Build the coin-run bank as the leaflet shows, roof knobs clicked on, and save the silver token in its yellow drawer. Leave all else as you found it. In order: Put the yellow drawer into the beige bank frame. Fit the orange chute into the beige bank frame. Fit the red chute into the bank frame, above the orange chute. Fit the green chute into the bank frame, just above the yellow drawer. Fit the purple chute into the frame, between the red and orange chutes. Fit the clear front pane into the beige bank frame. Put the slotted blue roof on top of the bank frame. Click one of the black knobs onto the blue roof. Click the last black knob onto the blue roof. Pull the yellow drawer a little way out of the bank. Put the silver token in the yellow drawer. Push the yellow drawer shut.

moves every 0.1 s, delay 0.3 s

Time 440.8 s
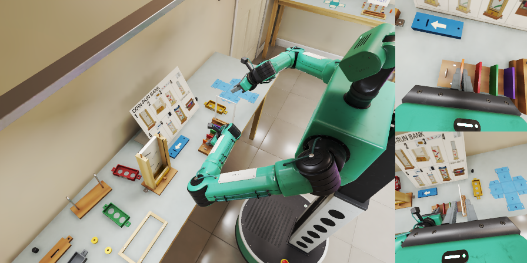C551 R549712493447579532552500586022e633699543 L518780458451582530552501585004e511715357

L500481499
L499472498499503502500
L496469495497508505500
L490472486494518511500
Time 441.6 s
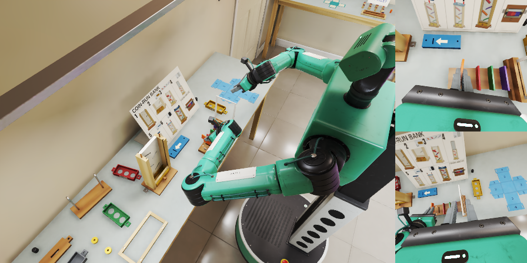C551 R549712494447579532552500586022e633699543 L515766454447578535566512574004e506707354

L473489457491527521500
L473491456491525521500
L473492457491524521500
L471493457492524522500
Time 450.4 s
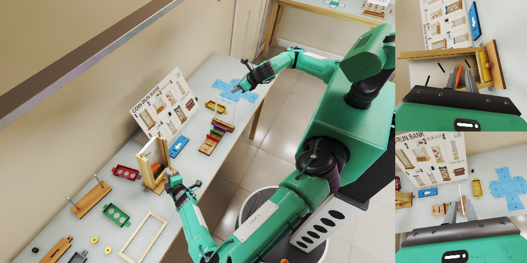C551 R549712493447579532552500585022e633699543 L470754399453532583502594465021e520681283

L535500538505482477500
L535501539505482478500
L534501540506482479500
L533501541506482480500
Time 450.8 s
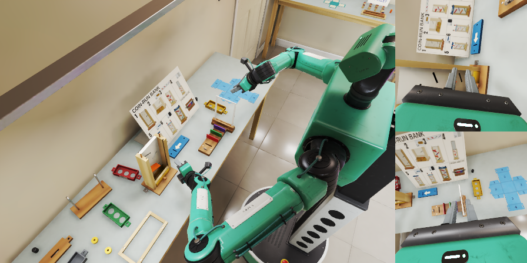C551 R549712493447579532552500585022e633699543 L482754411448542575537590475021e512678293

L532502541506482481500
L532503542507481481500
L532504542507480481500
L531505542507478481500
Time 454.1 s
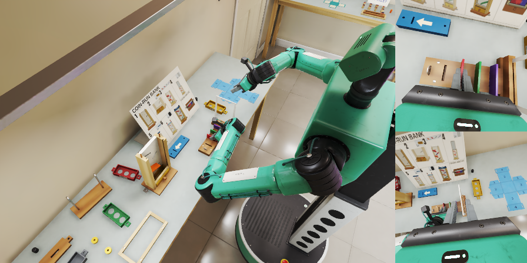C551 R549712493447579532552500586022e633699543 L524780467450582530553501585004e518724364

L486464480513484507500
L478466468519478510500
L472469459521477511500
L470470455521479511500
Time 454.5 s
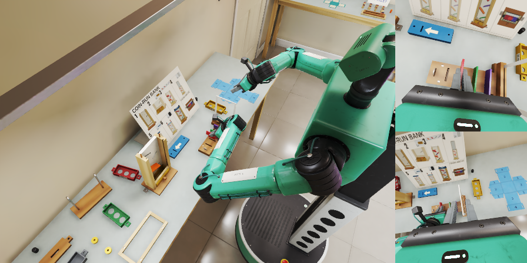C551 R549712493447579532552500586022e633699543 L522769465447579531547498588004e516722363

L470473454520481511500
L470475453519483511500e500496458
L470476452518484511500e500493458
L470477452518485511500e502492458
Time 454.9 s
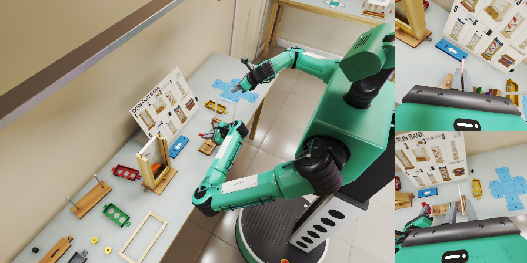C551 R549712493447579532552500586022e633699543 L511756450427561531520477595004e515723348

L470478453518486512500
L469478453518487512500
L469478453518488513500
L468479453519488514500
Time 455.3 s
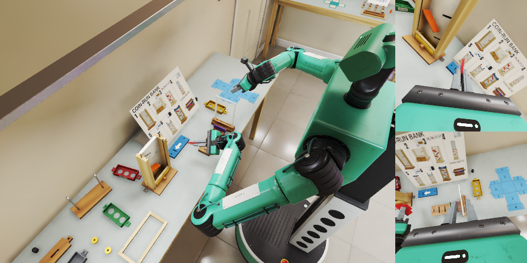C551 R549712493447579532552500586022e633699543 L498746431412541525504453588004e515721329

L466480455521488516500e506490469
L465482457522488518500e505491476
L467485465523490519500
L471488474522491520500
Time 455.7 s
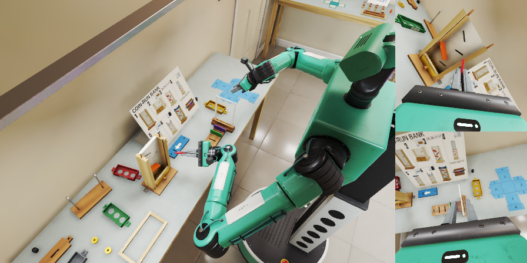C551 R549712493447579532552500586022e633699543 L484737411403518516499431573004e518717312

L480492486517494516500
L489497495511497511500
L495498499506498507500
L498498500503499504500
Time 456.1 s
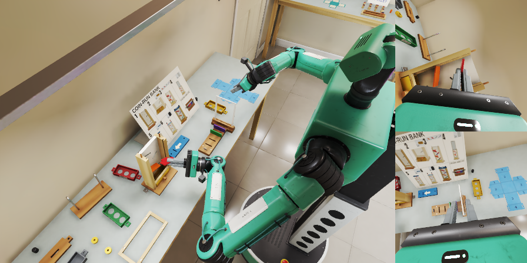C551 R549712493447579532552500586022e633699543 L470731396401488502512413547004e521715305

L499499500502499502500
hold
hold
hold
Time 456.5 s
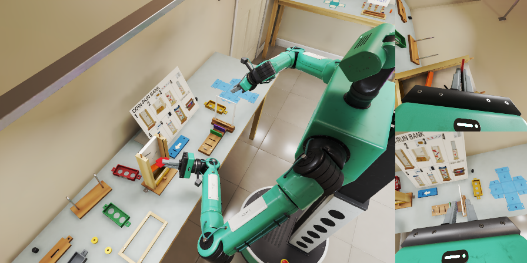C551 R549712493447579532552500586022e633699543 L466730395403476496521410538004e521718307

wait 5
L494498503
L487498507499500499500
L484498508
L485499508e494498510
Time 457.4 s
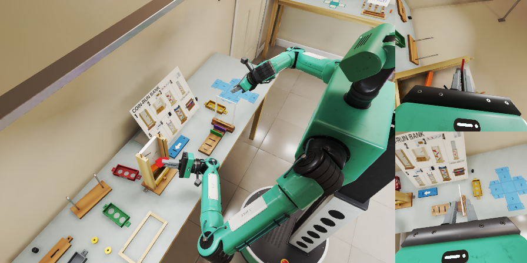C551 R549712493447579532552500586022e633699543 L466731395403476495521410537004e521718308

L488499506e494498509
L490498505
L492498504
L493498503
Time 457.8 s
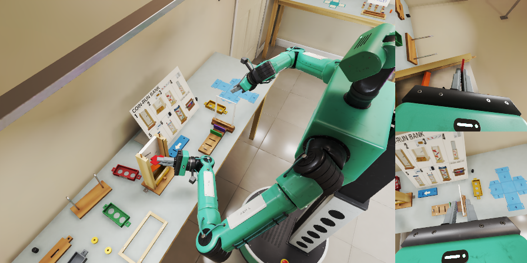C551 R549712493447579532552500585022e633699543 L460730398403476495520410538004e520718311

L496499502
hold
hold
hold
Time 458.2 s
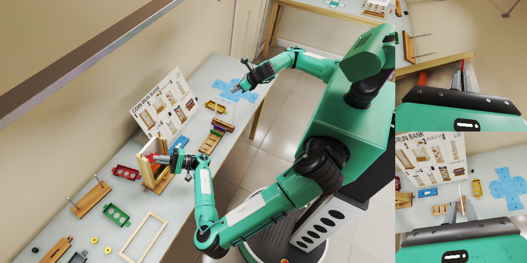C551 R549712493447579532552500586022e633699543 L455730400403477496520410538004e518718313

hold
hold
hold
L502499500
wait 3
L500499500
L499499500500499500500
L499498501
L499497502
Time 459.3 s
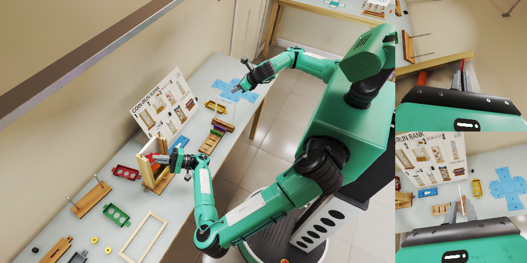C551 R549712493447579532552500586022e633699543 L455730400403477496520410538004e518718314

hold
L499501499
L499502499
L498500500
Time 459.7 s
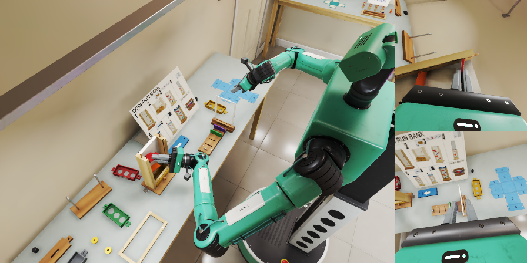C551 R549712493447579532552500586022e633699543 L454730401403477495519410538004e518718315

L497498502
L496498503
L496499503
L496499502
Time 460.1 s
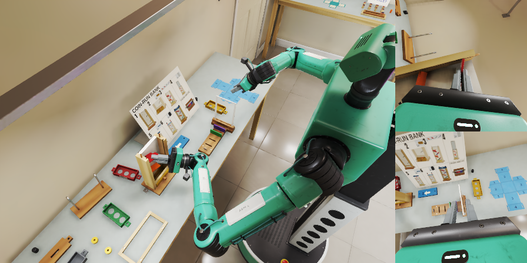C551 R549712493447579532552500586022e633699543 L454730401403476495520410538004e518718315

L496499502
hold
L499499501
hold
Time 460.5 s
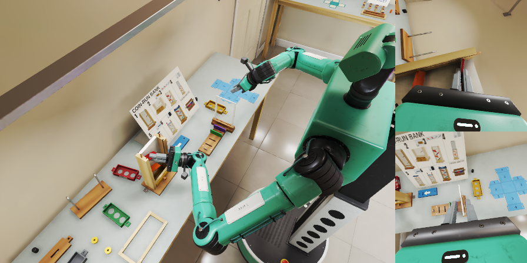C551 R549712493447579532552500586022e633699543 L451730402403477495520410538004e517718316

hold
L501499500
hold
hold
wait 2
